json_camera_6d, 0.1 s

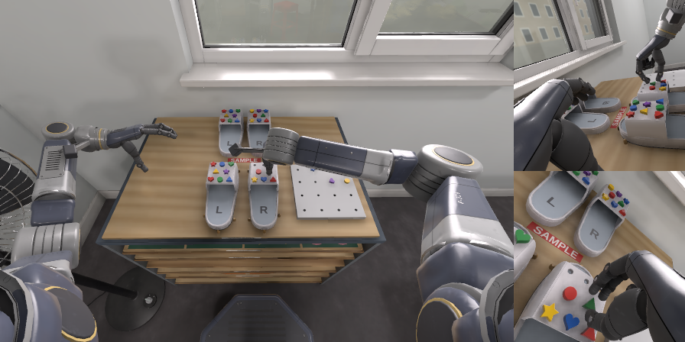R 39 -10 663, 1 62 78, 2 -78 62, 18, tips 15 30 124, 24 63 125, 6 63 125, -10 40 66, -21 39 59. L -298 -56 633, 65 53 55, -67 73 10, 96, tips 15 23 117, 21 -116 118, 4 -117 119, -12 -117 115, -28 -114 95. Base. Head 0 52. Camera 622, 0 -61 -79
{"right": {"position": [0.039, -0.010, 0.663], "rotation": [-1.000, -0.013, 0.018, 0.021, -0.781, 0.624], "gripper": 0.018, "thumb": [0.015, 0.030, 0.124], "index": [0.024, 0.063, 0.125], "middle": [0.006, 0.063, 0.125], "ring": [-0.010, 0.040, 0.066], "little": [-0.021, 0.039, 0.059]}, "left": {"position": [-0.298, -0.056, 0.633], "rotation": [0.353, 0.433, -0.829, -0.675, 0.732, 0.095], "gripper": 0.096, "thumb": [0.015, 0.023, 0.117], "index": [0.021, -0.116, 0.118], "middle": [0.004, -0.117, 0.119], "ring": [-0.012, -0.117, 0.115], "little": [-0.028, -0.114, 0.095]}, "base": [0.000, 0.000, 0.000], "head": [-0.003, 0.906]}

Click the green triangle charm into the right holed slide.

{"right": {"position": [0.038, -0.025, 0.669], "rotation": [-1.000, -0.003, 0.002, 0.004, -0.794, 0.608], "gripper": 0.019, "thumb": [0.015, 0.030, 0.124], "index": [0.024, 0.063, 0.125], "middle": [0.006, 0.064, 0.125], "ring": [-0.010, 0.040, 0.066], "little": [-0.021, 0.039, 0.059]}, "left": {"position": [-0.299, -0.056, 0.633], "rotation": [0.353, 0.433, -0.829, -0.675, 0.732, 0.095], "gripper": 0.096, "thumb": [0.015, 0.023, 0.117], "index": [0.021, -0.117, 0.117], "middle": [0.004, -0.117, 0.119], "ring": [-0.012, -0.117, 0.115], "little": [-0.028, -0.114, 0.095]}, "base": [0.000, 0.000, 0.000], "head": [-0.003, 0.907]}
